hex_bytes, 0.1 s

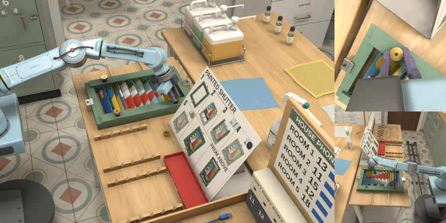R 58 1057 1272, 48 85 -22, -43 1 -90, 25. Base. Camera 1968, 1 67 74, 100 -2 0

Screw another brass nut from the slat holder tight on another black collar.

8008008008008008007C7800800800
